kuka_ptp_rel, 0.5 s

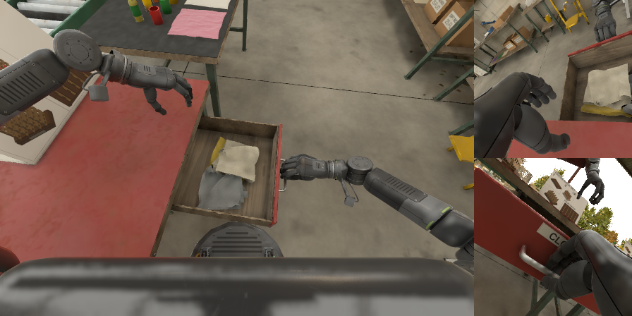R joints 17 57 -47 92 144 -50 -111, 348 -174 700, 9 61 -79, 13 78 61, 6, tips 15 34 125, 21 56 125, 4 55 126, -13 56 122, -28 54 109. L joints 77 60 -71 105 106 -56 -34, 474 177 917, 5 -13 -99, -33 93 -14, 60, tips 15 -9 124, 21 -84 125, 4 -84 125, -12 -85 121, -28 -87 109. Torso joints 241. Base. Head 0 57. Camera 103 0 1310, 46 0 -89, 0 -100 0

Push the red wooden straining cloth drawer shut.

R: GRIP(0.0)
R: SET_thumb({thumb_x 3.0, thumb_y 24.2, thumb_z -9.0})
R: SET_index({index_x -0.8, index_y -10.8, index_z -5.1})
R: SET_middle({middle_x -0.1, middle_y -3.7, middle_z -3.0})
R: SET_ring({ring_x 0.8, ring_y -1.3, ring_z -0.6})
R: SET_little({little_x 0.0, little_y -2.8, little_z 0.0})
L: GRIP(60.3)
